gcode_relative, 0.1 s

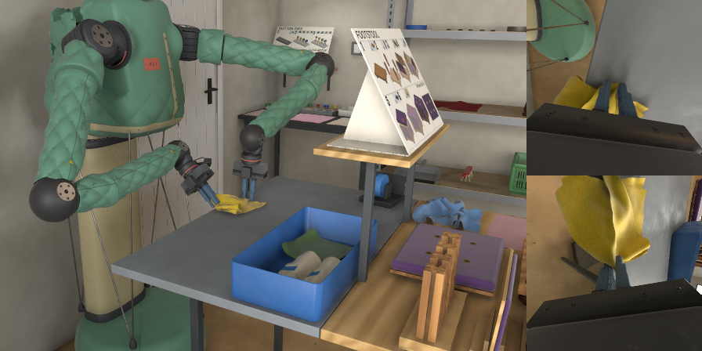R 436 -95 819, 71 0 -71, 71 0 71, 7. L 493 34 814, -6 -1 -100, 99 14 -6, 15. Base. Camera 1311 -1423 1385, -44 85 -28, 88 47 2

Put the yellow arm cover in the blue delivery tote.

T1 G91 G1 X0.0 Y0.0 Z0.0 A0.0 B0.0 C0.0 S4.2
T2 G91 G1 X-2.0 Y-0.1 Z0.0 A0.1 B-0.2 C0.0 S8.8
